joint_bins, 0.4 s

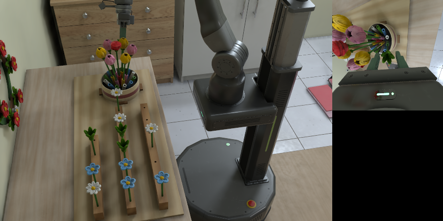R joints 35 33 80 29 79 -43, 461 -221 175, 14 48 -87, 3 -88 -48, 46. Torso joints 436. Base. Camera 505 1095 1030, -12 -71 -69, -98 17 0

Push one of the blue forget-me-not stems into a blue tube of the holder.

133 124 122 127 138 128 131 128 128 128 128
